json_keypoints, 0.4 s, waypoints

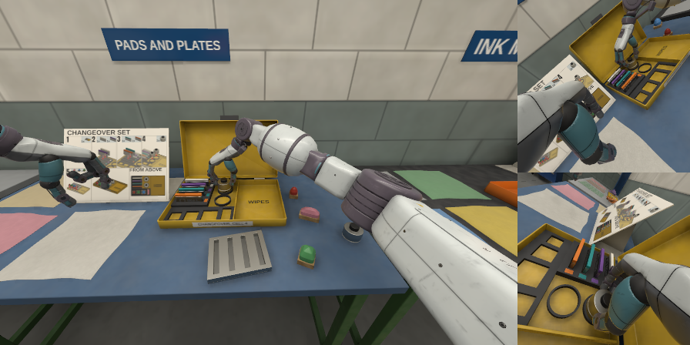R 893 151 908, 1 0 -100, 21 98 0, 47, tips 21 23 153, 30 91 154, 5 91 154. L 652 470 1026, 1 0 -100, -94 35 -1, 39, tips 21 -17 153, 21 -99 155, 8 -54 93. Base. Camera 258 0 1301, 88 0 -48, 0 -100 0
{"right": {"points": [892.4, 151.2, 1027.8, 886.2, 118.2, 907.7, 900.3, 184.2, 907.8], "thumb": [21.2, 23.1, 152.8], "index": [29.9, 90.9, 154.2], "middle": [5.4, 91.0, 154.1]}, "left": {"points": [650.3, 469.8, 1145.7, 623.9, 480.2, 1025.4, 679.5, 459.5, 1026.0], "thumb": [21.3, -16.8, 153.0], "index": [21.1, -98.8, 154.7], "middle": [8.4, -54.2, 92.5]}, "base": [0.0, 0.0, 0.000]}

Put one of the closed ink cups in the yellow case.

{"right": {"points": [892.5, 149.2, 1020.3, 887.9, 123.4, 900.2, 898.9, 175.0, 900.3], "thumb": [22.7, 44.0, 148.7], "index": [29.3, 77.3, 151.4], "middle": [5.8, 83.6, 152.1]}, "left": {"points": [650.2, 469.7, 1145.8, 623.6, 480.2, 1025.5, 679.5, 459.4, 1026.1], "thumb": [20.9, -16.6, 153.0], "index": [21.1, -99.0, 154.7], "middle": [8.4, -54.8, 92.4]}}
